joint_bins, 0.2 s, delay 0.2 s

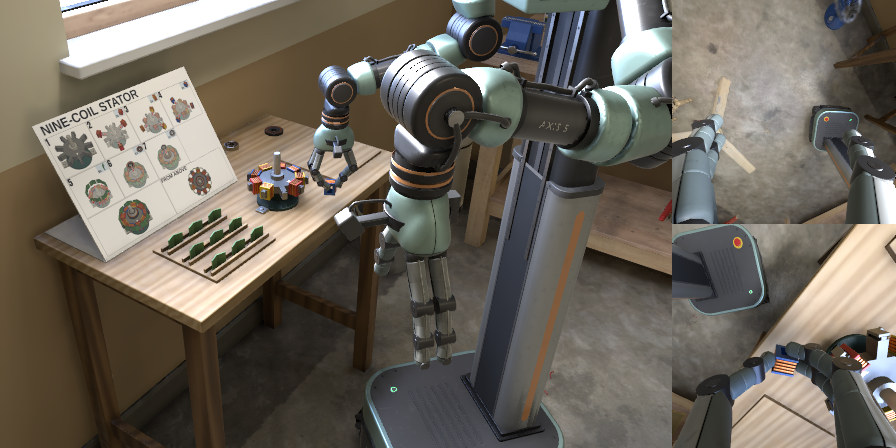R joints -18 -2 96 -3 -77 8, 308 -236 73, 2 -3 -100, 99 -13 2, 15, tips 0 -18 145, 12 10 145, -12 19 147. L joints 18 54 85 53 -105 86, 464 548 375, 0 0 -100, 0 -100 0, 126, tips 0 75 145, 12 -74 147, -12 -74 147. Torso joints 945. Base. Camera 711 1052 835, -26 -80 -54, -96 29 4

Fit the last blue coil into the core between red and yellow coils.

150 127 106 127 130 102 0 128 128 128 128 128 128 128 128 128 127 129 129 129 128 129 255 128 128 128 128 128 128 128 128 128 128 128 128 128
